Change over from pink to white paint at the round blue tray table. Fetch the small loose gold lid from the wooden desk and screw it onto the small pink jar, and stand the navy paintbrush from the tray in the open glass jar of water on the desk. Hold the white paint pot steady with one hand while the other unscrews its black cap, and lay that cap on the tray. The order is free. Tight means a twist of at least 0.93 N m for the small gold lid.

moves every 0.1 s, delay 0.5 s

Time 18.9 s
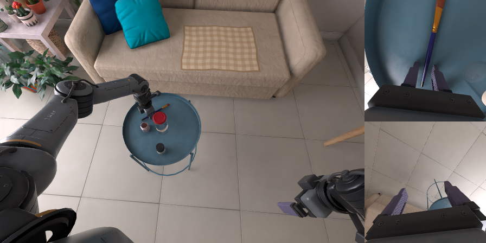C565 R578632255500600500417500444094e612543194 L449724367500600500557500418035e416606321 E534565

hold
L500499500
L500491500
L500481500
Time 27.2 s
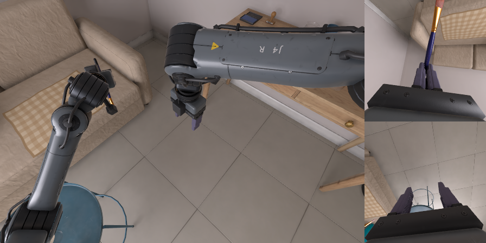C558 R501617328500600500571500429065e557528287 L425602366471553580406499466009e401621251 E494558

B525462473
B521468477
B517475482
B512482487
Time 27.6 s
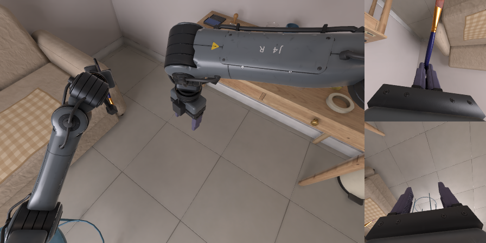C558 R501617328500600500571500429065e557528287 L425602366471553580406499466009e401621251 E494558

B507489492
B504496497
B506497496
B512493492
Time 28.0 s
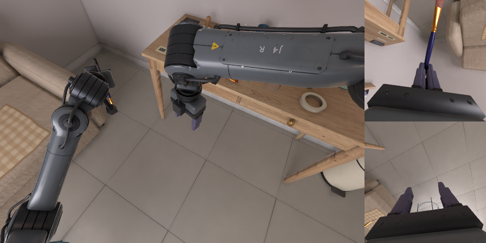C558 R501617328500600500571500429065e559528288 L425602366471553580406499466009e403621253 E494558

L502499502500500499500 B521488486
R504498504501500500500 B530483480
L502499503 B537478475
B542474472
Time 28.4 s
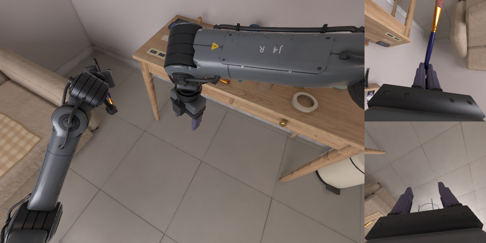C558 R501617328500600500571500429065e561528288 L425602366471553580406499466009e404621255 E494558

B546471469
B551469465
B554467463
B556466462
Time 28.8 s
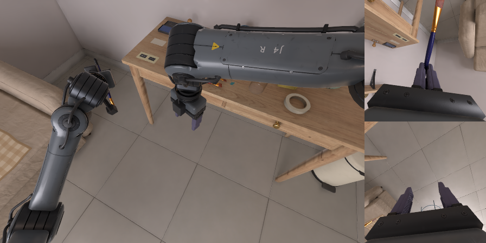C558 R501617328500600500571500429065e561528289 L426602366471553580406500466009e405621255 E494558

B557465461
B556465461
B555466462
B553467463
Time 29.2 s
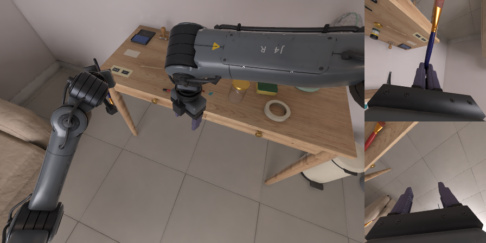C558 R501617328500600500571500429065e559528286 L425602366471553580406500466009e403621250 E494558

B550469466
B546472469
B540476472
B534480476
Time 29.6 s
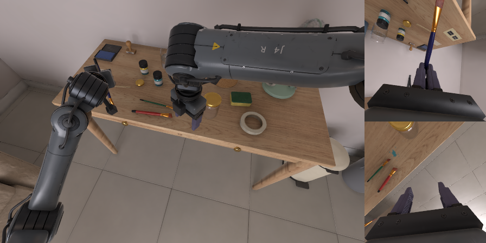C558 R501617328500600500571500429065e559528286 L425602366471553580406500466009e403621250 E494558

B527484482
B520488487
B512493492
hold
